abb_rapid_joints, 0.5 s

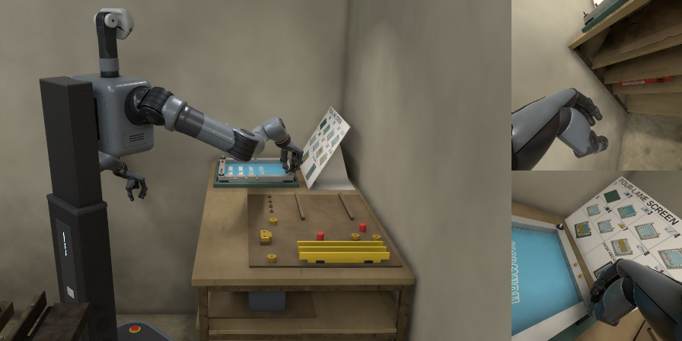R joints 40 54 -49 90 36 -59 55, 683 -278 950, 0 0 -100, 99 -14 0, 13, tips 17 31 123, 25 59 125, 6 62 124, -14 43 56. L joints 21 85 -101 125 -37 -50 124, 290 261 788, 1 0 -100, -100 0 -1, 30, tips 17 -24 124, 26 -70 125, 6 -70 125, -13 -41 66. Torso joints 736. Base. Camera -865 -1546 1597, 69 65 -31, 69 -72 1
T_ROB_R: MoveAbsJ [40.2,54.2,-49.2,90.1,36.4,-59.1,54.9], vmax, fine, tool0;
T_ROB_R: g_MoveTo 13.1;
T_ROB_R: Set_thumb [16.8,31.0,122.8];
T_ROB_R: Set_index [24.6,59.3,124.5];
T_ROB_R: Set_middle [5.6,61.8,124.4];
T_ROB_R: Set_ring [-13.5,42.6,56.3];
T_ROB_L: MoveAbsJ [21.3,84.9,-100.9,124.7,-37.3,-49.9,124.3], vmax, fine, tool0;
T_ROB_L: g_MoveTo 29.8;
T_ROB_L: Set_thumb [16.5,-23.7,123.8];
T_ROB_L: Set_index [25.6,-70.1,124.9];
T_ROB_L: Set_middle [5.6,-69.9,124.9];
T_ROB_L: Set_ring [-13.1,-40.6,66.5];
Set_torso [735.6];
Set_base [0.0,0.0,0.0];

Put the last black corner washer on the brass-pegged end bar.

T_ROB_R: MoveAbsJ [39.5,53.5,-49.6,89.1,35.4,-58.0,55.1], vmax, fine, tool0;
T_ROB_R: g_MoveTo 0.0;
T_ROB_R: Set_thumb [17.8,38.5,120.8];
T_ROB_R: Set_index [24.6,56.5,123.1];
T_ROB_R: Set_middle [5.6,56.4,122.1];
T_ROB_R: Set_ring [-13.4,42.3,56.7];
T_ROB_L: g_MoveTo 30.0;
T_ROB_L: Set_thumb [16.6,-23.5,123.8];
T_ROB_L: Set_index [25.5,-70.1,124.9];
T_ROB_L: Set_middle [5.6,-69.8,124.4];
T_ROB_L: Set_ring [-13.4,-40.7,66.0];
Set_base [0.0,-0.1,0.0];
